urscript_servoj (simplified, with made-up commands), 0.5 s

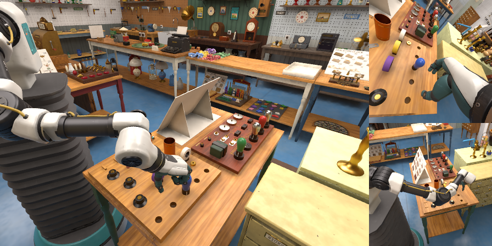R joints 12 59 66 77 -58 -36, 432 -622 134, 0 0 -100, 99 16 0, 59, tips 15 10 124, 24 84 125, 7 84 125, -10 40 66, -21 39 60. Torso joints 445. Base. Camera 293 -1003 597, 36 78 -51, 91 -41 1
servoj([0.2180, 1.0289, 1.1498, 1.3487, -1.0115, -0.6287])
rq_move(98)
set_thumb([0.015, 0.010, 0.124])
set_index([0.024, 0.084, 0.125])
set_middle([0.007, 0.084, 0.125])
set_ring([-0.010, 0.040, 0.066])
set_little([-0.021, 0.039, 0.060])
set_torso([0.445])
set_base([0.000, 0.000, 0.0000])

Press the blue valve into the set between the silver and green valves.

servoj([0.2162, 1.0301, 1.1500, 1.3506, -1.0101, -0.6289])
rq_move(97)
set_ring([-0.010, 0.040, 0.065])
set_base([0.002, 0.000, 0.1238])
